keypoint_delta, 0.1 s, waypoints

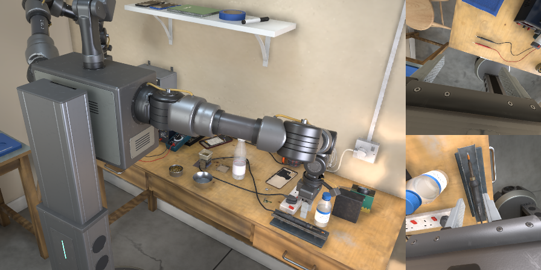R 384 851 1013, -1 100 0, -57 0 -82, 37. L -460 630 1675, 0 100 0, 86 0 -51, 110. Base. Camera 950, 1 48 88, 100 -3 0

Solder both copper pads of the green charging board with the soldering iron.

R503500493501500498500499499 L499500500 B501500500
